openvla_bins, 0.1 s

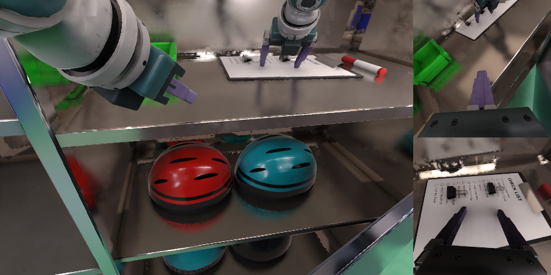R 187 -192 539, 14 17 98, 98 10 -15, 74. L -29 -63 308, 33 6 94, 79 54 -31, 0. Head -54 33. Camera 997, 0 -84 -55

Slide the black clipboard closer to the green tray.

126 130 125 128 128 128 236 128 128 128 128 128 128 0 128 128
